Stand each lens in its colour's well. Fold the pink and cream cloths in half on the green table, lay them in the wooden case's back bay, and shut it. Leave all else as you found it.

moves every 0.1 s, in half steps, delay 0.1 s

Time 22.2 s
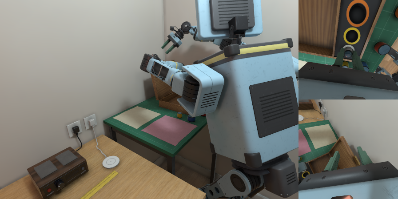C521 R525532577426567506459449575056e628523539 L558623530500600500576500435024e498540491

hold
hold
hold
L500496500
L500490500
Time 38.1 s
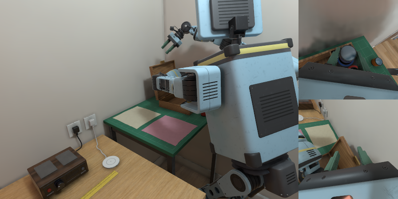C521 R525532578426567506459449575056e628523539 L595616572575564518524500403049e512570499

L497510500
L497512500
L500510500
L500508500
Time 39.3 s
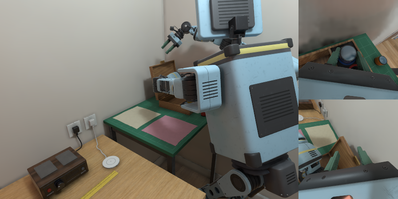C521 R525532578426567506459449575056e628523539 L595622572575564518524500403049e513573498

L500510500
L500506500
L500500500
hold
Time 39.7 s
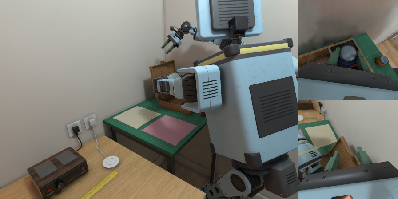C521 R525532577426567506459449575056e628523539 L595623572575564518524500403049e513574498

hold
hold
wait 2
L500500500500500500513
hold
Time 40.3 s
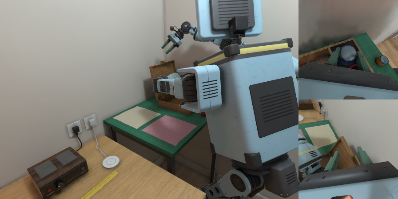C521 R525532578426567506459449575056e628523539 L595623572575564518524500403049e513574498

hold
hold
hold
L500494500
L499484499
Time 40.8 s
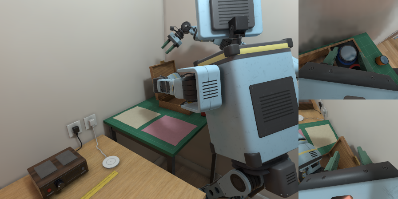C521 R525532578426567506459449575056e628523539 L595623572575564518524500403062e513574498

L500474497500498503500
L501468493499498504500
L505468486494494509500
L508476477490490513503
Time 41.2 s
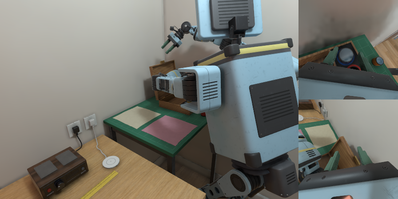C521 R525532578426567506459449575056e628523539 L595617571573566519526500403062e511570499

L514488469488486519500
L513502460486484523500
L515508456486482526500
L515510456483480526500
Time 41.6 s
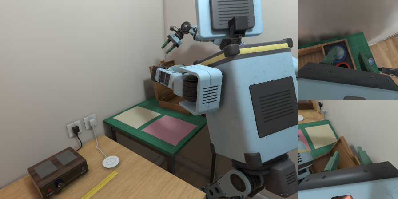C521 R525532578426567506459449575056e628523539 L598615562558579520539495408065e513553500

L515510456483480526500
L512510456483480526503
L512510456484480529500
L512510456485482527500
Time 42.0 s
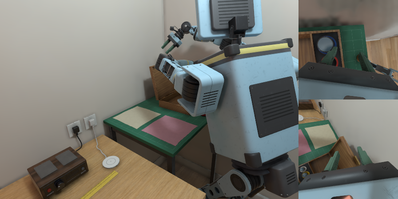C521 R525532578426567506459449575056e628523539 L601617554541590517552493415068e519542501

L509506470489488517500e530486504
L504500487e496524504
Le477554506
L499500501e476564505
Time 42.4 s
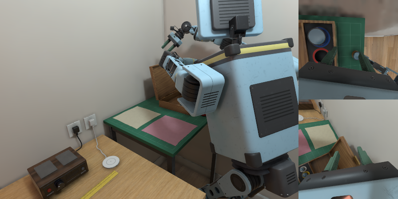C521 R525532577426567506459449575056e628523539 L603618549530594514558494419068e525539502

Le479562502
Le483564500
Le489568500
L500498503e494566497
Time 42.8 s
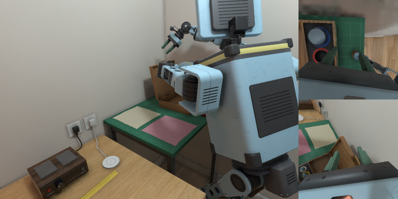C521 R525532578426567506459449575056e628523539 L603618549530594514558493419068e521553503

L501502496499498504500e504556499
L507508479493490513500e521522504
L512514462488484521500
L513516457486480526500
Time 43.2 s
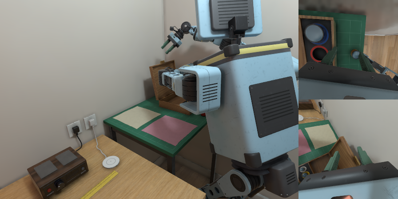C521 R525532578426567506459449575056e628523539 L604619546523597512563494422068e522564503

L512522459486480526500
L509522464486484523500
L507518473488488519500
L505512483492490511500
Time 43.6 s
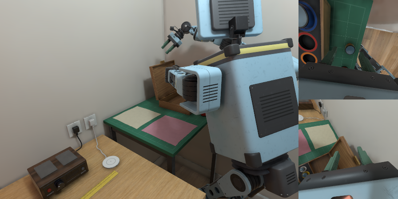C521 R525532578426567506459449575056e628523539 L606624537505600503573499432068e532561505

L503506489496494507500
L500504494
hold
hold
